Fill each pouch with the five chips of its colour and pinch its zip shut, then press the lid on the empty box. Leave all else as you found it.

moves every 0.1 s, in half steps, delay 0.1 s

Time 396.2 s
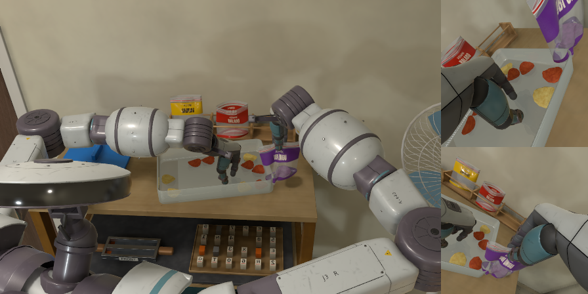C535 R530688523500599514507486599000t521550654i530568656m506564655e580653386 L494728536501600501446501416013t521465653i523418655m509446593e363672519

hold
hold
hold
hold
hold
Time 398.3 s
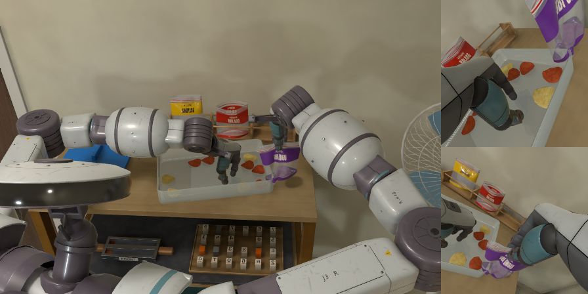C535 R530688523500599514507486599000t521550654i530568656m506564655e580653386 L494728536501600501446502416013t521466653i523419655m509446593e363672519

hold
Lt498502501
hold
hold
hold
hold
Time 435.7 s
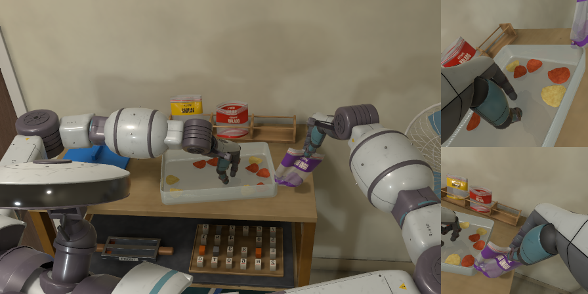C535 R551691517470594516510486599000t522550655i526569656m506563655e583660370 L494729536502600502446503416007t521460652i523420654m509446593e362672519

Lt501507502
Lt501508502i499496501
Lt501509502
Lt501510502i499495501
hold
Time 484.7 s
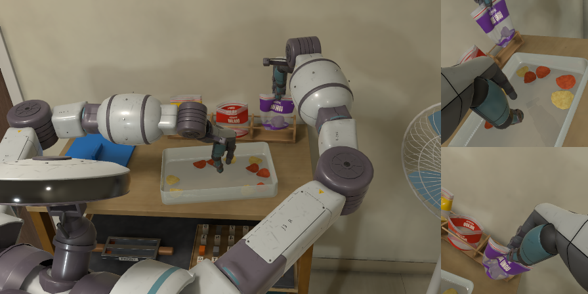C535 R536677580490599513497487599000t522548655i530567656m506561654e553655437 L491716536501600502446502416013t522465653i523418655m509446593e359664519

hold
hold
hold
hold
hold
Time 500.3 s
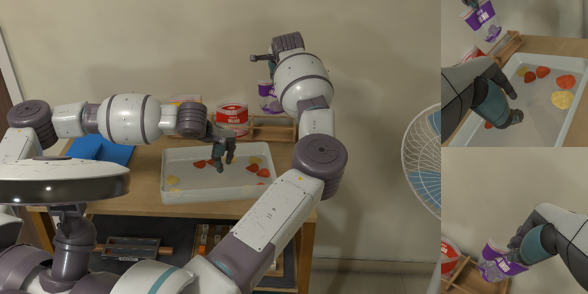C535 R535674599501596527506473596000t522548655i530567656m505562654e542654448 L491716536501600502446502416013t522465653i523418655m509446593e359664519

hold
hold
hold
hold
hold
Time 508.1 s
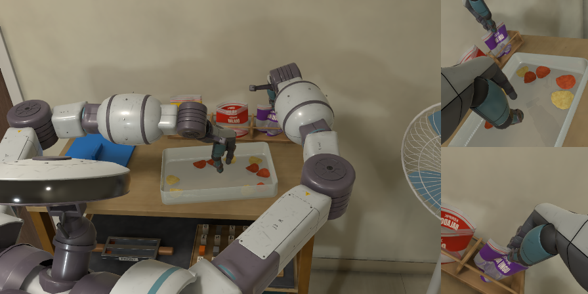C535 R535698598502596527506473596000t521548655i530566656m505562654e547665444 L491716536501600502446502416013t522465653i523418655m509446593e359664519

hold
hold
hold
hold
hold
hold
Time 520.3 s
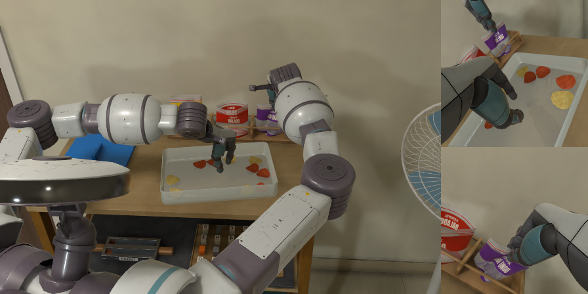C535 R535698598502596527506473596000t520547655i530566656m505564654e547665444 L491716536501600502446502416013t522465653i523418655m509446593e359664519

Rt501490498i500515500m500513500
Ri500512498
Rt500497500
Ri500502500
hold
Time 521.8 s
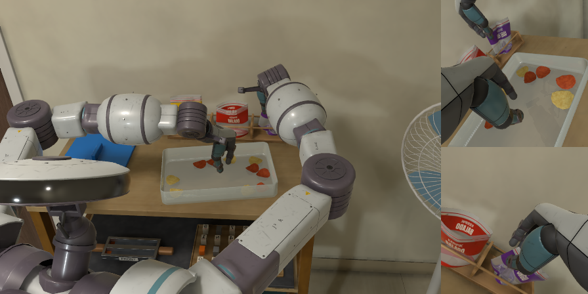C535 R527699597502596527506472596020t521538653i530579655m505579654e548665444 L491716536501600502446502416013t522465653i523418655m509446593e359664519

hold
hold
hold
hold
hold
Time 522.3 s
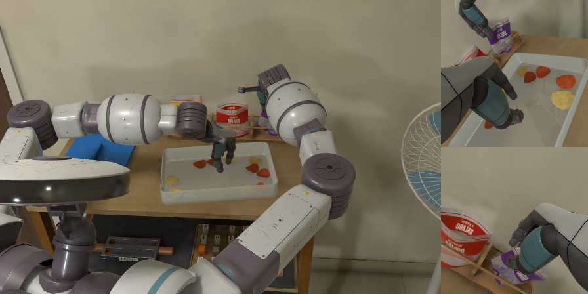C535 R527698597502596527506473596020t521538653i530579655m505579654e548665444 L491716536501600502446502416013t522465653i523418655m509446593e359664519

hold
hold
hold
hold
hold
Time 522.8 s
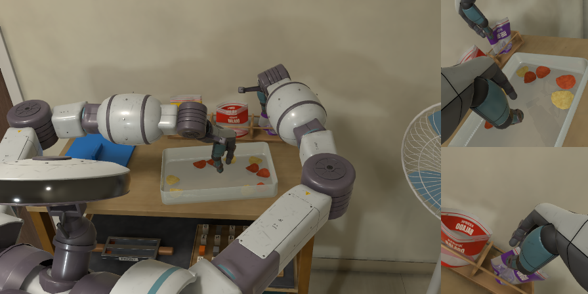C535 R527699597502596527506473596020t521538653i530579655m505579654e548665444 L491716536501600502446502416013t522465653i523418655m509446593e359664519

hold
hold
hold
hold
hold
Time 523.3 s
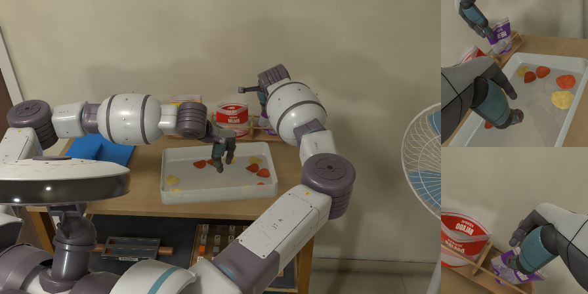C535 R527699597502596527506473596020t521538653i530579655m505579654e548665444 L491716536501600502446502416013t522465653i523418655m509446593e359664519

hold
hold
hold
hold
hold
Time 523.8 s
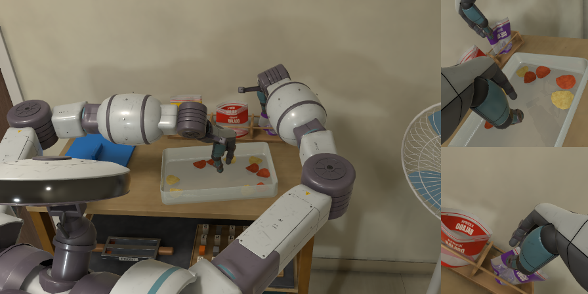C535 R527698597502596527506473596020t521538653i530579655m505579654e548665444 L491716536501600502446502416013t522465653i523418655m509446593e359664519

hold
hold
hold
hold
hold
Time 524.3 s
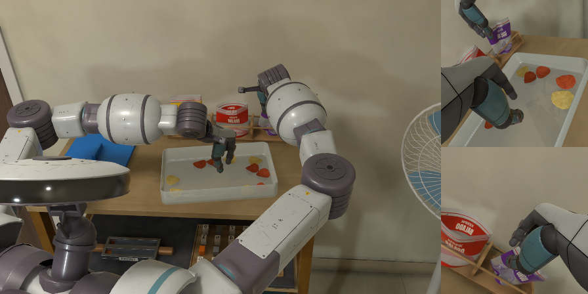C535 R527698597502596527506473596020t521538653i530579655m505579654e548665444 L491716536501600502446502416013t522465653i523418655m509446593e359664519

hold
hold
hold
hold
hold
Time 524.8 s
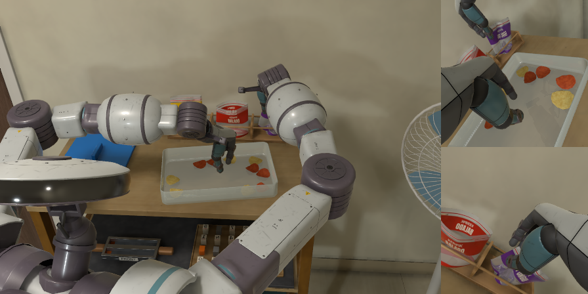C535 R527698597502596527506473596020t521538653i530579655m505579654e548665444 L491716536501600502446502416013t522465653i523418655m509446593e359664519

hold
hold
hold
hold
hold
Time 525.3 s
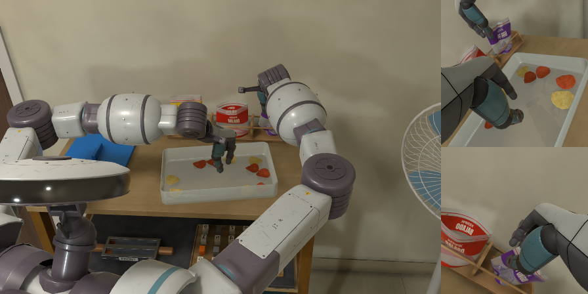C535 R527698597502596527506473596020t521538653i530579655m505579654e548665444 L491716536501600502446502416013t522465653i523418655m509446593e359664519

hold
hold
hold
hold
hold
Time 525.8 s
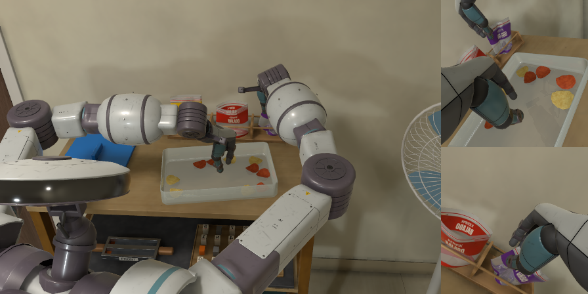C535 R527698597502596527506473596020t521538653i530579655m505579654e548665444 L491716536501600502446502416013t522465653i523418655m509446593e359664519

hold
hold
hold
hold
hold
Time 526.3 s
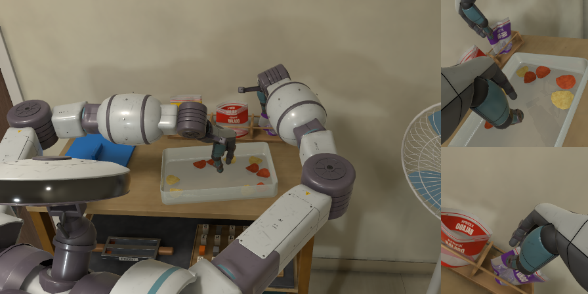C535 R527698597502596527506473596020t521538653i530579655m505579654e548665444 L491716536501600502446502416013t522465653i523418655m509446593e359664519

hold
hold
hold
hold
hold
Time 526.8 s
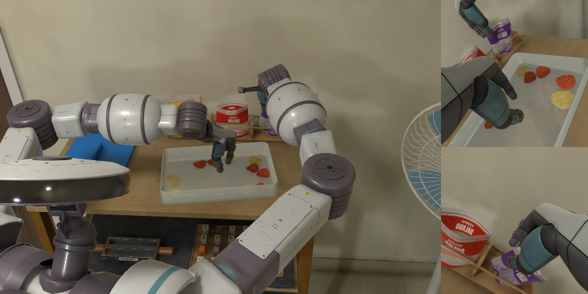C535 R527698597502596527506473596020t521538653i530579655m505579654e548665444 L491716536501600502446502416013t522465653i523418655m509446593e359664519

hold
hold
hold
hold
hold
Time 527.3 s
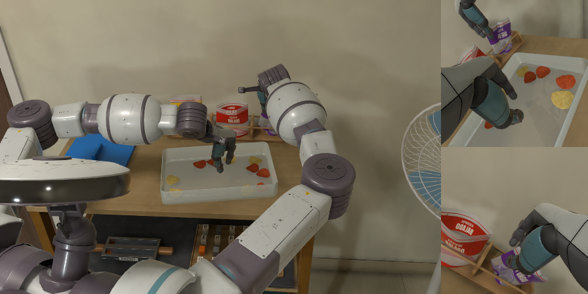C535 R527698597502596527506473596020t521538653i530579655m505579654e548665444 L491716536501600502446502416013t522465653i523418655m509446593e359664519

hold
hold
hold
hold
hold
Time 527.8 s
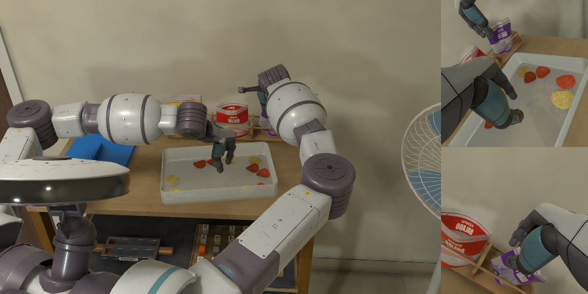C535 R527698597502596527506473596020t521538653i530579655m505579654e548665444 L491716536501600502446502416013t522465653i523418655m509446593e359664519

hold
hold
hold
hold
hold
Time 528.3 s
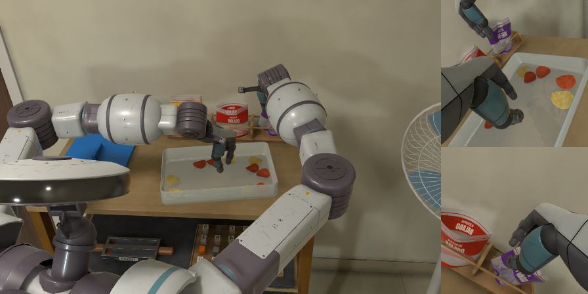C535 R527698597502596527506473596020t521538653i530579655m505579654e548665444 L491716536501600502446502416013t522465653i523418655m509446593e359664519

hold
hold
hold
hold
hold
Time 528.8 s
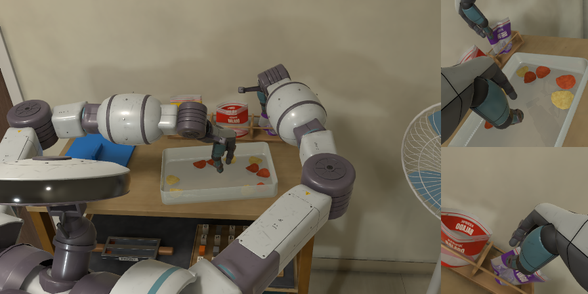C535 R527698597502596527506473596020t521538653i530579655m505579654e548665444 L491716536501600502446502416013t522465653i523418655m509446593e359664519

hold
hold
hold
hold
hold
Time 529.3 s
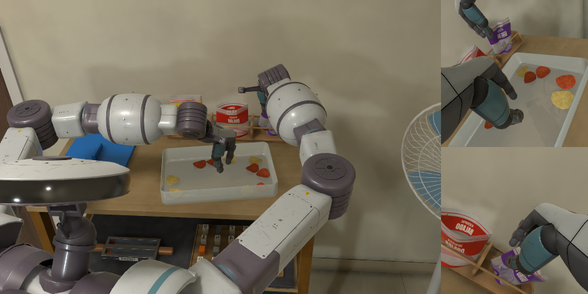C535 R527698597502596527506473596020t521538653i530579655m505579654e548665444 L491716536501600502446502416013t522465653i523418655m509446593e359664519

hold
hold
hold
hold
hold
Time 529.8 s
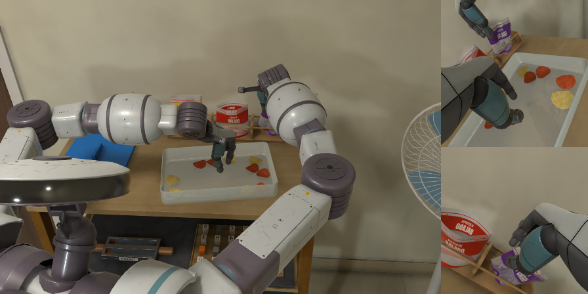C535 R527698597502596527506473596020t521538653i530579655m505579654e548665444 L491716536501600502446502416013t522465653i523418655m509446593e359664519

hold
hold
hold
hold
hold
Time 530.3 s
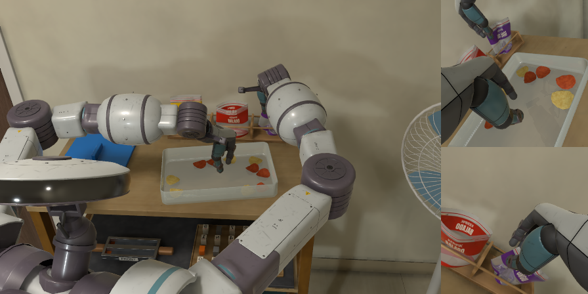C535 R527698597502596527506473596020t521538653i530579655m505579654e548665444 L491716536501600502446502416013t522465653i523418655m509446593e359664519

hold
hold
hold
hold
hold
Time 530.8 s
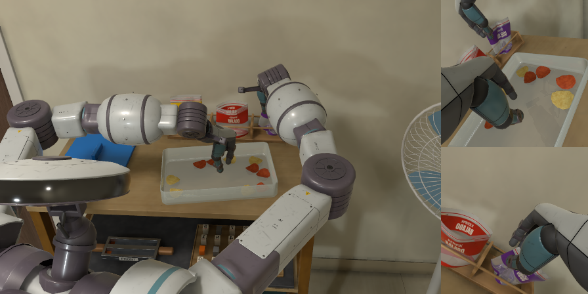C535 R527698597502596527506473596020t521538653i530579655m505579654e548665444 L491716536501600502446502416013t522465653i523418655m509446593e359664519

hold
hold
hold
hold
hold
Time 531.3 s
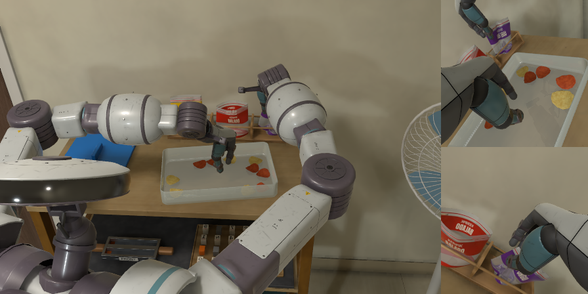C535 R527698597502596527506473596020t521538653i530579655m505579654e548665444 L491716536501600502446502416013t522465653i523418655m509446593e359664519

hold
hold
hold
hold
hold
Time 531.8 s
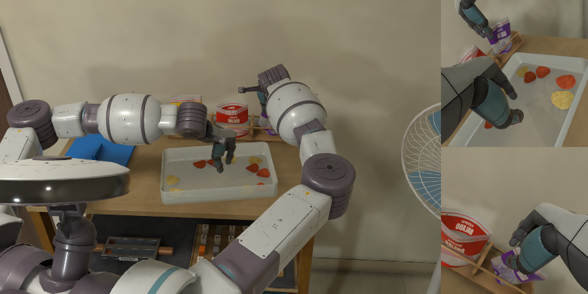C535 R527698597502596527506473596020t521538653i530579655m505579654e548665444 L491716536501600502446502416013t522465653i523418655m509446593e359664519

hold
hold
hold
hold
hold
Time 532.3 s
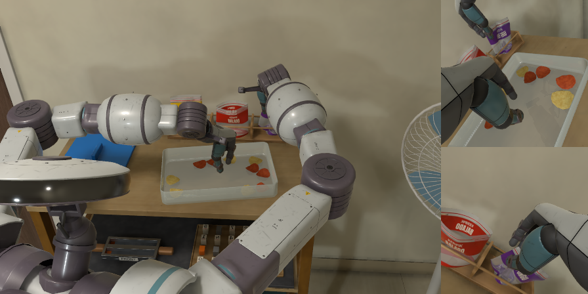C535 R527698597502596527506473596020t521538653i530579655m505579654e548665444 L491716536501600502446502416013t522465653i523418655m509446593e359664519

hold
hold
hold
hold
hold
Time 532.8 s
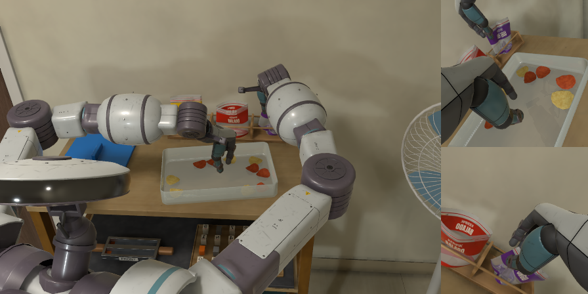C535 R527698597502596527506473596020t521538653i530579655m505579654e548665444 L491716536501600502446502416013t522465653i523418655m509446593e359664519

hold
hold
hold
hold
hold
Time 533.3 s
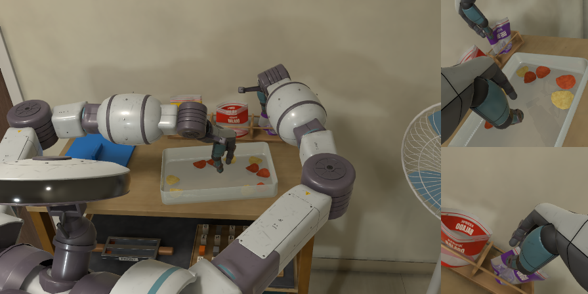C535 R527698597502596527506473596020t521538653i530579655m505579654e548665444 L491716536501600502446502416013t522465653i523418655m509446593e359664519

hold
hold
hold
hold
hold
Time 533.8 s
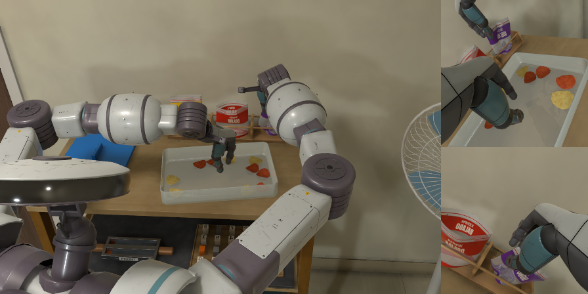C535 R527698597502596527506473596020t521538653i530579655m505579654e548665444 L491716536501600502446502416013t522465653i523418655m509446593e359664519

hold
hold
hold
hold
hold
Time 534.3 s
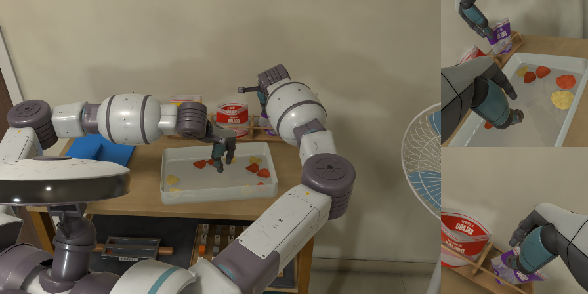C535 R527698597502596527506473596020t521538653i530579655m505579654e548665444 L491716536501600502446502416013t522465653i523418655m509446593e359664519

hold
hold
hold
hold
hold
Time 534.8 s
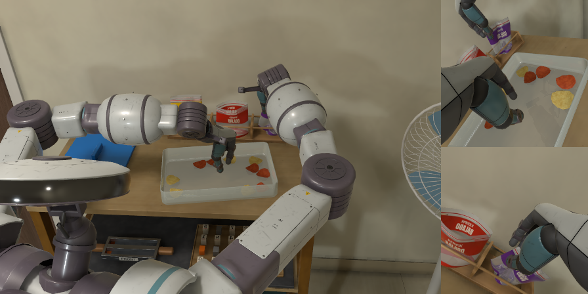C535 R527698597502596527506473596020t521538653i530579655m505579654e548665444 L491716536501600502446502416013t522465653i523418655m509446593e359664519

hold
hold
hold
hold
hold
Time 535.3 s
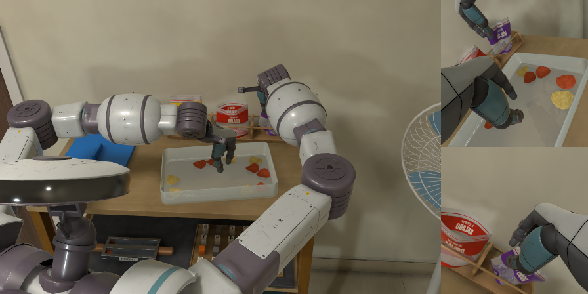C535 R527698597502596527506473596020t521538653i530579655m505579654e548665444 L491716536501600502446502416013t522465653i523418655m509446593e359664519

hold
hold
hold
hold
hold
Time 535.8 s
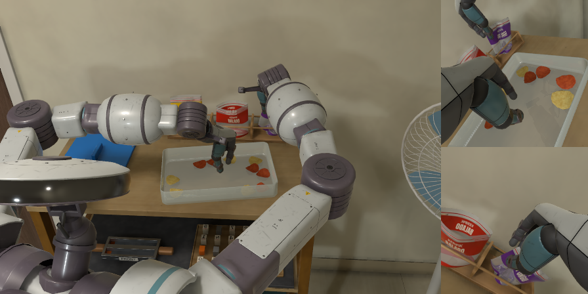C535 R527698597502596527506473596020t521538653i530579655m505579654e548665444 L491716536501600502446502416013t522465653i523418655m509446593e359664519

hold
hold
hold
hold
hold
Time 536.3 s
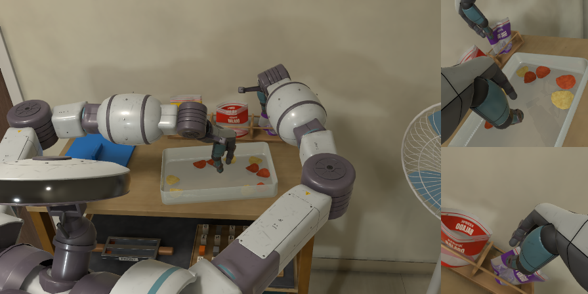C535 R527698597502596527506473596020t521538653i530579655m505579654e548665444 L491716536501600502446502416013t522465653i523418655m509446593e359664519

hold
hold
hold
hold
hold
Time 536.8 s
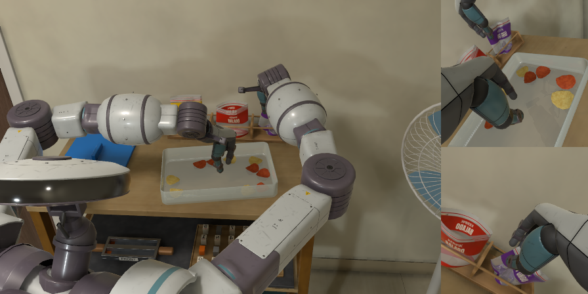C535 R527698597502596527506473596020t521538653i530579655m505579654e548665444 L491716536501600502446502416013t522465653i523418655m509446593e359664519

hold
hold
hold
hold
hold
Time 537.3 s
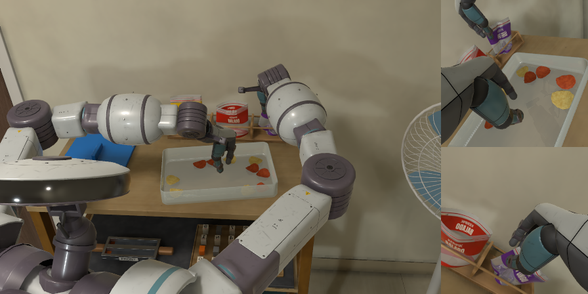C535 R527698597502596527506473596020t521538653i530579655m505579654e548665444 L491716536501600502446502416013t522465653i523418655m509446593e359664519

hold
hold
hold
hold
hold
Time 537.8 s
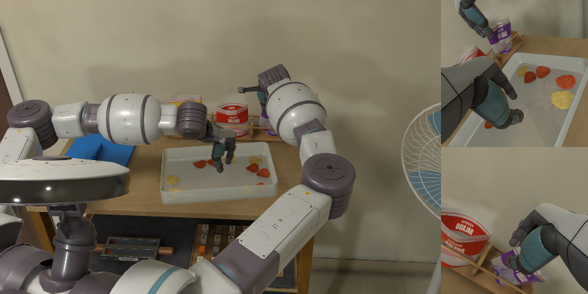C535 R527698597502596527506473596020t521538653i530579655m505579654e548665444 L491716536501600502446502416013t522465653i523418655m509446593e359664519

hold
hold
hold
hold
hold
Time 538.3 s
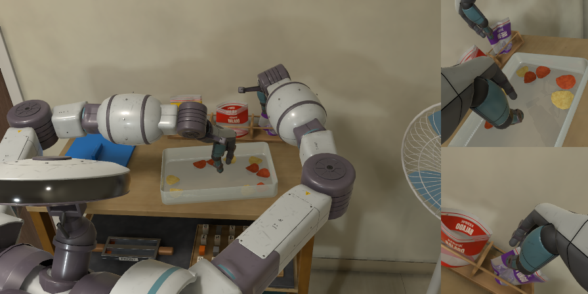C535 R527698597502596527506473596020t521538653i530579655m505579654e548665444 L491716536501600502446502416013t522465653i523418655m509446593e359664519

hold
hold
hold
hold
hold
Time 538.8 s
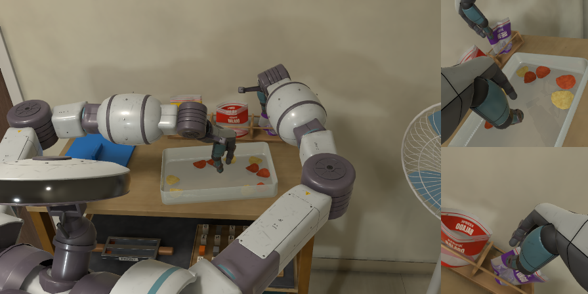C535 R527698597502596527506473596020t521538653i530579655m505579654e548665444 L491716536501600502446502416013t522465653i523418655m509446593e359664519

hold
hold
hold
hold
hold
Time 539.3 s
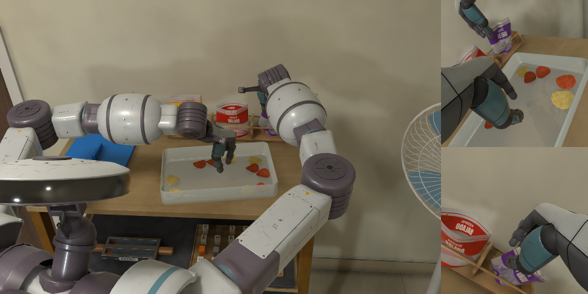C535 R527698597502596527506473596020t521538653i530579655m505579654e548665444 L491716536501600502446502416013t522465653i523418655m509446593e359664519

hold
hold
hold
hold
hold
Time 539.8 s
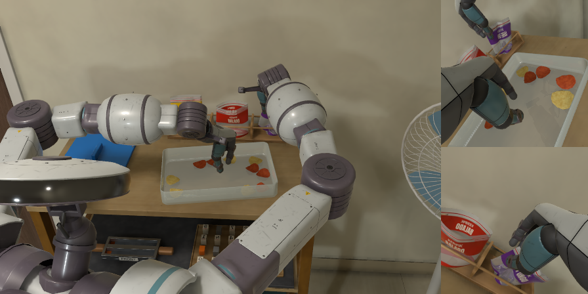C535 R527698597502596527506473596020t521538653i530579655m505579654e548665444 L491716536501600502446502416013t522465653i523418655m509446593e359664519

hold
hold
hold
hold
hold
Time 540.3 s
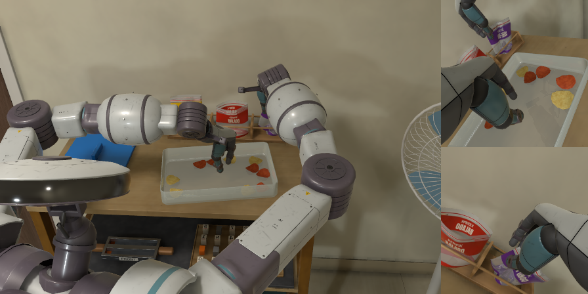C535 R527698597502596527506473596020t521538653i530579655m505579654e548665444 L491716536501600502446502416013t522465653i523418655m509446593e359664519

hold
hold
hold
hold
hold
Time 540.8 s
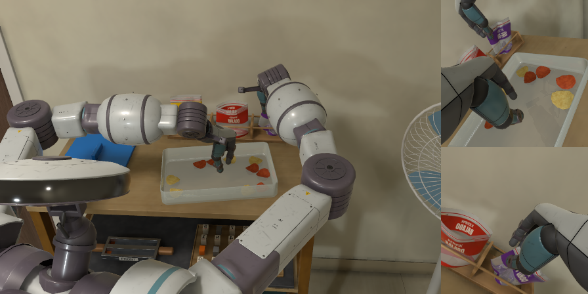C535 R527698597502596527506473596020t521538653i530579655m505579654e548665444 L491716536501600502446502416013t522465653i523418655m509446593e359664519

hold
hold
hold
hold
hold
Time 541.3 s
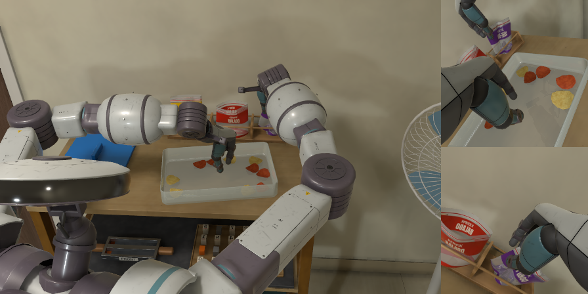C535 R527698597502596527506473596020t521538653i530579655m505579654e548665444 L491716536501600502446502416013t522465653i523418655m509446593e359664519

hold
hold
hold
hold
hold
